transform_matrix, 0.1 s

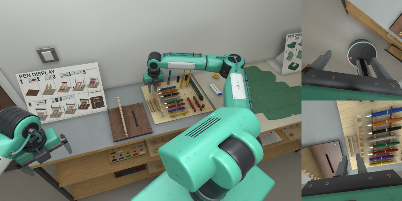R 612 -307 148, 0 0 -100, -37 -93 0, 24. L 426 282 331, 0 0 -100, 0 -100 0, 110. Camera 45 200 915, 50 -44 -75, -63 -78 4
right matrix: 0.928 -0.373 0.002 0.612 -0.373 -0.928 0.001 -0.307 0.001 -0.002 -1.000 0.148; gripper: 0.024
left matrix: 1.000 0.001 -0.002 0.426 0.001 -1.000 0.000 0.282 -0.002 0.000 -1.000 0.331; gripper: 0.110

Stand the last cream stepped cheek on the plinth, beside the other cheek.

right matrix: 0.927 -0.374 0.001 0.610 -0.374 -0.927 -0.003 -0.341 0.002 0.002 -1.000 0.139
left matrix: 1.000 0.000 -0.002 0.426 0.000 -1.000 0.001 0.282 -0.002 -0.001 -1.000 0.331
